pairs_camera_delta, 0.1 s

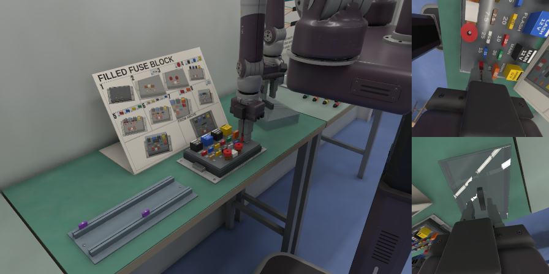R 233 -158 1223, -1 87 49, 89 -21 39, 32. L 124 -3 1025, -1 87 50, -73 -35 59, 8. Base. Camera 554, 1 -87 -49

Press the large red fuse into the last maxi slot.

R: position x=+0 y=+0 z=+0 rotation rx=+0.0 ry=+0.0 rz=+0.0 | L: position x=+0 y=+0 z=+0 rotation rx=-0.1 ry=+0.0 rz=+0.0 grip=+15 | base forward=+0 left=+0 turn_left=+0.0
